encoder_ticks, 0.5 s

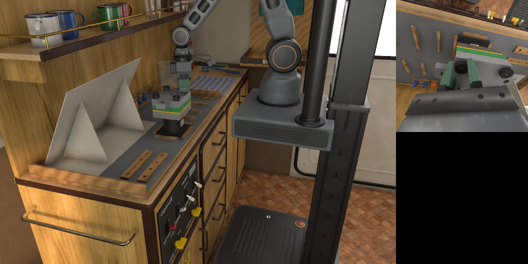R joints -14 12 128 1 39 168, 394 87 976, 0 1 -100, -43 91 1, 24. Torso joints 537. Base. Camera -79 1121 1341, 34 -83 -44, -93 -37 -2
1888,2186,3506,2062,2495,3959,24,537,0,0,2048

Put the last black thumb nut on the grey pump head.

1887,2188,3505,2062,2495,3962,39,537,0,0,2048
